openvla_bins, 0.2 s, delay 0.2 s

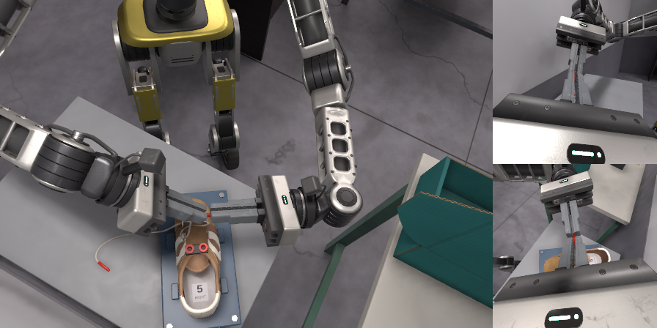R -77 77 590, 73 38 57, 14 73 -66, 5. L -46 78 598, -98 4 -18, -15 -73 67, 5. Base. Camera 1647, 9 -41 -91

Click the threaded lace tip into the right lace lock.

128 128 128 128 128 128 0 128 128 128 128 128 128 36 128 128 128
